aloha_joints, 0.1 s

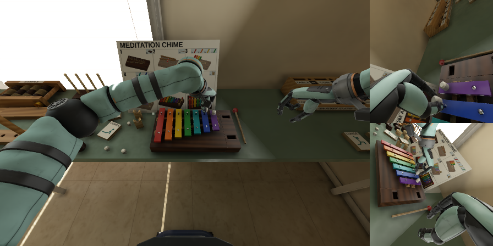R joints 59 105 -32 120 122 -63 21, 491 -304 952, 0 0 -100, 82 57 0, 13, tips 13 21 105, 13 57 106, 5 37 62. L joints 96 28 -62 81 86 -77 50, 602 -87 874, 0 0 -100, -71 71 0, 4, tips 14 -27 105, 13 -49 106, 6 -38 53. Torso joints 132. Base. Head 0 34. Camera 228 -2 1231, 64 0 -77, 0 -100 0
[1.682, 0.491, -1.079, 1.408, 1.508, -1.341, 0.870, 0.05, 0.014, -0.027, 0.105, 0.013, -0.049, 0.106, 0.006, -0.038, 0.053, 1.028, 1.838, -0.554, 2.099, 2.136, -1.093, 0.365, 0.16, 0.013, 0.021, 0.105, 0.013, 0.057, 0.106, 0.005, 0.037, 0.062, 0.132, 0.000, 0.000, 0.000, 0.001, 0.590]

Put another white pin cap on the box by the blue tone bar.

[1.682, 0.492, -1.079, 1.407, 1.508, -1.341, 0.868, 0.00, 0.016, -0.037, 0.102, 0.015, -0.039, 0.103, 0.006, -0.038, 0.052, 1.028, 1.838, -0.554, 2.099, 2.136, -1.093, 0.364, 0.17, 0.013, 0.021, 0.105, 0.013, 0.057, 0.106, 0.005, 0.037, 0.062, 0.132, 0.000, 0.000, 0.000, 0.002, 0.589]
